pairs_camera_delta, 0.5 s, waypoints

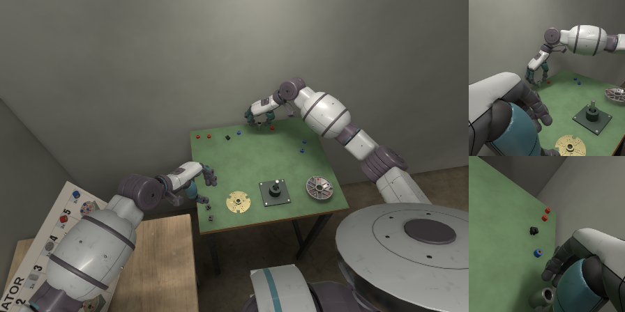R 119 -155 1313, 1 46 89, -100 -5 4, 42, tips 22 27 153, 30 89 154, 6 89 154. L -86 111 906, 44 54 72, -30 84 -45, 40, tips 22 -28 153, 29 -88 155, 5 -88 155. Base. Camera 1029, 0 -58 -81

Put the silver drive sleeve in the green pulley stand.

R: position x=+0 y=+5 z=+7 rotation rx=-0.1 ry=+0.0 rz=+0.3 thumb thumb_x=+0 thumb_y=+0 thumb_z=+0 index index_x=+0 index_y=+0 index_z=+0 middle middle_x=+0 middle_y=-1 middle_z=+0 | L: position x=+0 y=+1 z=-1 rotation rx=-0.1 ry=-0.2 rz=-0.2 grip=+1 thumb thumb_x=+0 thumb_y=+1 thumb_z=+0 middle middle_x=+0 middle_y=+0 middle_z=+0 | base forward=+0 left=+0 turn_left=+0.0
